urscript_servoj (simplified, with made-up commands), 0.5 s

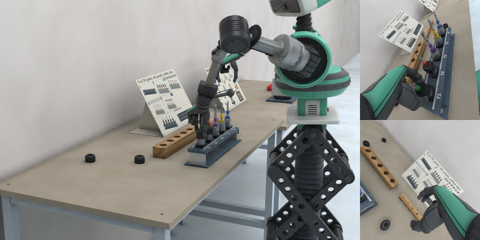R joints 129 118 -114 129 78 -70 9, 357 -421 1061, 0 1 -100, 100 9 0, 58, tips 15 10 124, 24 83 125, 6 83 125, -10 40 66, -22 40 59. L joints 123 38 -146 120 72 -12 29, 399 70 928, -1 0 -100, -49 87 0, 35, tips 15 -20 125, 25 -70 125, 6 -71 126, -10 -42 56, -22 -41 51. Torso joints 322. Base. Camera 87 2038 1473, 19 -95 -24, -98 -20 0
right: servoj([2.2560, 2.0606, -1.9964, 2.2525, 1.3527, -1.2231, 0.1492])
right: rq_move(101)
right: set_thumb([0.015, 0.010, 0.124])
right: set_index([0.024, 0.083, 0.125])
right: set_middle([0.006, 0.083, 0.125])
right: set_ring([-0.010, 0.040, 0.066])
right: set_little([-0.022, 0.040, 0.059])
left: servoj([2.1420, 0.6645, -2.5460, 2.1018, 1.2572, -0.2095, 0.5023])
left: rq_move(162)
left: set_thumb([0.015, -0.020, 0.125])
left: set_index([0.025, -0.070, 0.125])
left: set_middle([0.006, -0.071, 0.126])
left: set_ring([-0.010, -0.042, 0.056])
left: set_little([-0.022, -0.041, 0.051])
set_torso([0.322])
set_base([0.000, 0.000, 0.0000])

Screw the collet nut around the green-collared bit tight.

right: servoj([2.2577, 2.0600, -1.9924, 2.2502, 1.3574, -1.2263, 0.1470])
right: rq_move(100)
right: set_little([-0.021, 0.040, 0.059])
left: servoj([1.8315, 0.8377, -2.1639, 1.9483, 1.9873, -0.5479, -0.7025])
left: rq_move(202)
left: set_thumb([0.015, -0.041, 0.120])
left: set_index([0.023, -0.060, 0.123])
left: set_middle([0.006, -0.059, 0.122])
left: set_ring([-0.010, -0.044, 0.055])
left: set_little([-0.021, -0.041, 0.051])
set_torso([0.320])
set_base([0.000, 0.000, -0.0001])
